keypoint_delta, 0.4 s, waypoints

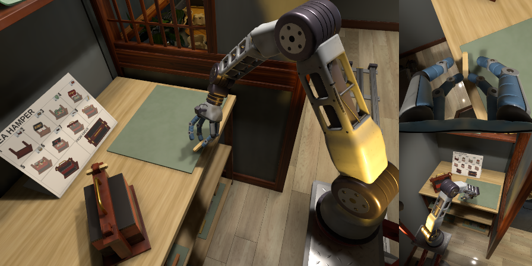R -67 754 679, -38 82 -43, -74 1 67, 42, tips 18 -29 147, 18 29 146, -18 12 147, -18 -12 147. Base. Camera 856, -7 72 69, 100 10 0

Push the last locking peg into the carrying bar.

R464470407487500504491500521t500500500i500500500m500492497r500507497 B500500500
